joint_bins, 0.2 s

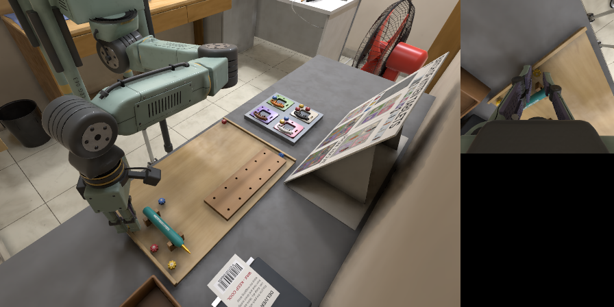R joints -19 98 79 96 -100 -100 46, 675 -260 47, 0 0 -100, -82 57 0, 21. Torso joints 569. Base. Camera 996 -302 520, -48 50 -72, 70 72 3

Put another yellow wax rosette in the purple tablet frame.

128 126 130 130 130 129 128 45 128 128 128 128
